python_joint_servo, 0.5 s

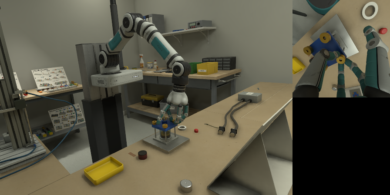R joints 5 52 81 -8 53 3, 650 -83 115, -13 -11 -99, 99 -5 -12, 19, tips 0 -19 147, 90 -29 145, 9 15 146, -10 13 146, -89 -29 145. Torso joints 741. Camera 1165 -801 465, -68 70 -25, 73 68 -8
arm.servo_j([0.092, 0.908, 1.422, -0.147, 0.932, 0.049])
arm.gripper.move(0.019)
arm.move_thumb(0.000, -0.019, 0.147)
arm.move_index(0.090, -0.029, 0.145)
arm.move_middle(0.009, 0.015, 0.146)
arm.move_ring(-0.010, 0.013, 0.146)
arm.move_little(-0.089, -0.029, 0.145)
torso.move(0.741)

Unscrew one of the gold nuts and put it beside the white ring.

arm.servo_j([0.091, 0.910, 1.418, -0.150, 0.941, -0.983])
arm.gripper.move(0.003)
arm.move_thumb(0.000, -0.007, 0.140)
arm.move_index(0.089, -0.029, 0.145)
arm.move_middle(0.011, 0.003, 0.142)
arm.move_ring(-0.006, 0.007, 0.143)
arm.move_little(-0.090, -0.029, 0.145)
